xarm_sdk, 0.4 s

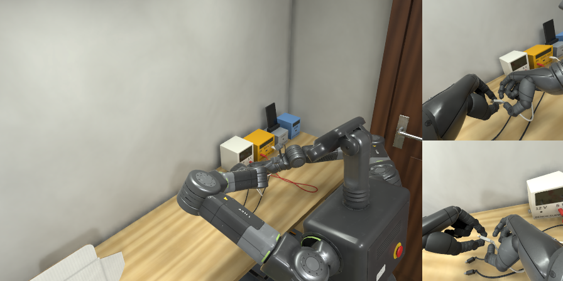R 515 -103 101, 3 85 -53, 100 -6 -5, 9, tips 18 30 106, 18 65 108, 6 44 71, -10 40 63, -21 39 57. L 513 -87 127, 24 -34 -91, -95 10 -29, 0, tips 15 -36 124, 17 -53 125, 7 -44 67, -10 -40 59, -21 -40 53. Base. Camera -257 757 1012, 64 -57 -52, -70 -71 -7
right.set_servo_cartesian([514.8, -102.6, 101.2, -174.5, -58.1, 81.8])
right.set_gripper_position(79)
right.move_thumb(17.6, 30.4, 106.0)
right.move_index(17.6, 64.5, 107.7)
right.move_middle(6.1, 44.0, 70.7)
right.move_ring(-10.1, 39.7, 62.7)
right.move_little(-21.4, 39.1, 56.7)
left.set_servo_cartesian([513.5, -86.8, 127.1, -162.0, -17.6, -101.9])
left.set_gripper_position(0)
left.move_thumb(14.6, -36.4, 123.9)
left.move_index(16.6, -53.4, 125.3)
left.move_middle(6.6, -43.6, 66.5)
left.move_ring(-9.5, -40.1, 58.8)
left.move_little(-21.3, -40.4, 53.2)
base.move(0.0, 0.0, 0.0)

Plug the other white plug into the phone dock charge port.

right.set_servo_cartesian([513.0, -102.1, 100.6, -164.3, -58.8, 78.7])
right.set_gripper_position(124)
right.move_thumb(17.6, 26.4, 105.9)
right.move_index(17.4, 66.9, 108.2)
right.move_middle(5.8, 43.9, 74.2)
right.move_ring(-10.2, 40.2, 65.7)
right.move_little(-21.4, 39.0, 60.0)
left.set_servo_cartesian([513.0, -86.3, 126.2, -147.8, -13.1, -117.7])
left.move_thumb(15.9, -47.1, 120.3)
left.move_index(18.3, -42.7, 121.2)
left.move_middle(6.5, -44.7, 63.5)
left.move_ring(-10.5, -41.6, 56.0)
left.move_little(-21.3, -41.4, 51.2)
base.move(0.1, -0.1, 0.0)
